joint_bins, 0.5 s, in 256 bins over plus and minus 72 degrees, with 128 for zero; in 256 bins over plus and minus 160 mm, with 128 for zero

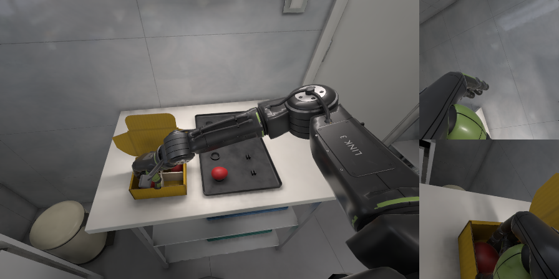R joints 87 16 -109 97 57 -36 53, 446 99 854, -7 12 -99, 64 77 5, 26, tips 15 15 124, 15 69 126, 7 44 67, -10 42 59, -22 40 54. L joints 3 37 86 128 93 -97 93, 273 466 1201, 72 -68 11, -68 -67 31, 96, tips 15 12 123, 21 -106 124, 4 -106 125, -13 -107 122, -28 -104 102. Torso joints 405. Base. Head -13 46. Camera 100 -16 1375, 67 -16 -72, -23 -97 0

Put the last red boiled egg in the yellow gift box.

140 134 134 142 128 116 141 72 128 129 128 128 133 128 128 127 132 128 126 131 128 128 131 128 129 128 128 128 128 129 255 128 128 128 128 128 128 128 128 128 128 128 128 128 128 128 126 128 128 128 128 128
